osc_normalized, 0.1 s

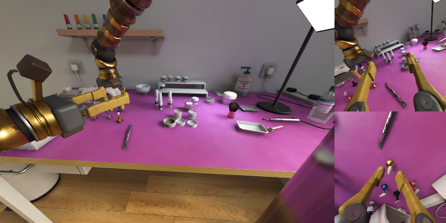R 621 -191 77, -1 0 -100, 40 92 0, 28. L 455 -137 183, 31 -95 0, -95 -31 0, 76. Camera 157 -61 283, 65 -60 -47, -67 -74 1

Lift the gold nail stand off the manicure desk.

[0.000, -0.003, -0.044, 0.000, 0.000, 0.000, 0.45, 0.000, 0.000, 0.000, 0.000, 0.000, 0.000, -0.52]
